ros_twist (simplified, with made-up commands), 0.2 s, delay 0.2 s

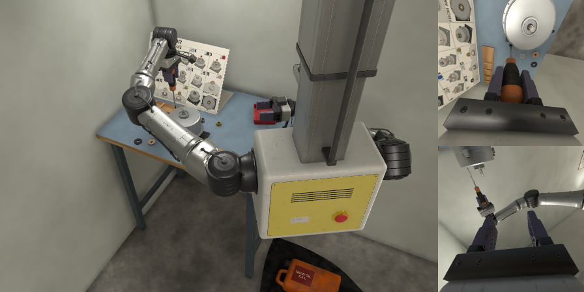R 452 63 1008, -3 100 0, -100 -3 0, 56. L 629 399 1075, 0 0 -100, -86 52 0, 29. Base. Camera -668 272 1922, 72 -3 -69, -8 -100 -4

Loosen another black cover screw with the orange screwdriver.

right_twist: {linear: {x: 0.000, y: 0.000, z: 0.000}, angular: {x: 0.00, y: 0.00, z: 0.00}}
right_gripper: {position: 0.056}
left_twist: {linear: {x: -0.001, y: 0.009, z: -0.003}, angular: {x: 0.00, y: -0.01, z: -2.22}}
left_gripper: {position: 0.023}
cmd_vel: {linear: {x: 0.000, y: 0.000}, angular: {z: 0.00}}
